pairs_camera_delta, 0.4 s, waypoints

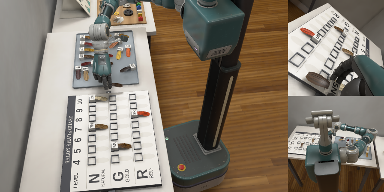R -157 -56 1414, 1 68 73, 10 73 -68, 23, tips 15 28 124, 23 66 125, 6 66 125, -10 42 57, -22 42 51. Base. Camera 1070, 0 -69 -73

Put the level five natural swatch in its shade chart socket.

position x=-14 y=+74 z=-69 rotation rx=-0.3 ry=-0.1 rz=+0.2 grip=-15 thumb thumb_x=+1 thumb_y=+13 thumb_z=-3 index index_x=-1 index_y=-6 index_z=-2 middle middle_x=+0 middle_y=-6 middle_z=-2 ring ring_x=+0 ring_y=+0 ring_z=+0 little little_x=+1 little_y=+0 little_z=+1 | base forward=+0 left=+0 turn_left=+0.0
